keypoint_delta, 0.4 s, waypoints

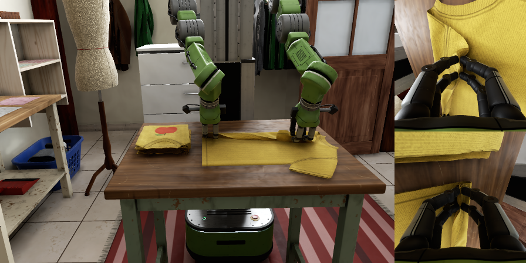R 35 374 1043, 1 87 49, 1 -49 87, 0, tips 18 -7 147, 18 9 148, -18 7 148, -18 -9 147. L 332 369 969, 1 87 50, -1 50 -87, 0, tips 18 6 146, 18 -9 147, -18 -9 147, -18 6 147. Base. Camera 1182, -1 33 94, 100 3 0

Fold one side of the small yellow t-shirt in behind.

R500501500500500501500500501t500532479i500456466m500457465r500543468 L500503500501500500501500500t500470480i500543467m500543467r500459467 B499500500
